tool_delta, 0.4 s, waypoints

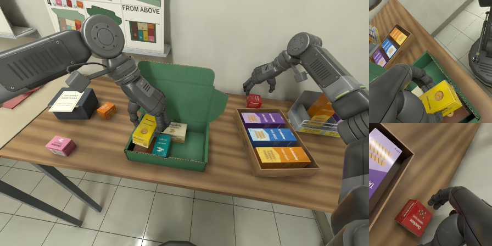R 348 389 564, 31 92 25, -95 28 17, 77, tips 15 1 125, 24 93 125, 7 93 126, -10 40 66, -21 39 59. L -84 328 283, -16 99 3, -96 -16 24, 41, tips 14 -19 124, 24 -75 125, 6 -75 125, -10 -42 56, -22 -42 51. Base. Head -22 39. Camera 466, 4 73 68, 100 -6 0

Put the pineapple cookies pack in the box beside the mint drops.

R500500500500500500501i500500500m500500500r500500500l499500500 L483395506487502490486t501484497i499508499m500508498r500500500l501501500 B500500500
